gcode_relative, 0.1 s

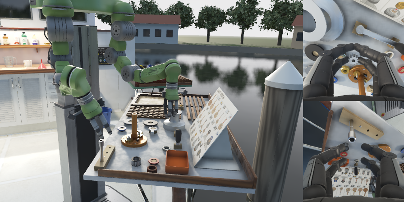R 444 -233 156, 15 38 -91, -92 40 2, 34, tips 18 -25 146, 18 25 147, -18 25 146, -18 -25 147. L 450 206 120, 0 0 -100, 83 -56 0, 0, tips 18 6 143, 18 -5 142, -18 -17 146, -18 17 146. Base. Camera 1178 -772 549, -64 72 -28, 74 67 2

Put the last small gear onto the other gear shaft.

T1 G91 G1 X0.0 Y0.0 Z0.0 A0.0 B0.0 C0.0 S33.9
T2 G91 G1 X-6.2 Y-21.9 Z-7.7 A-0.1 B0.1 C2.0 S1.4
T2 M100 (thumb) 0.0 3.8 1.8
T2 M100 (index) 0.0 -6.8 2.8
T2 M100 (middle) 0.0 -6.9 3.0
T2 M100 (ring) 0.0 7.0 3.0
